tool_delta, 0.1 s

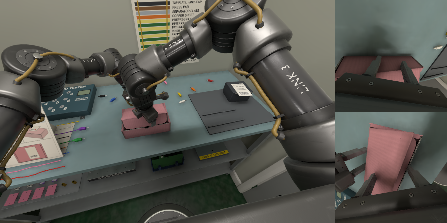R -96 439 377, -8 93 35, 65 31 -70, 86. L -128 487 497, 37 93 -6, 92 -35 18, 54. Base. Head -10 47. Camera 541, 0 73 68, 100 0 0

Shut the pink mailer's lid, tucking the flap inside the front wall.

R498505509494497500490 L500500501500499500500 B500500500
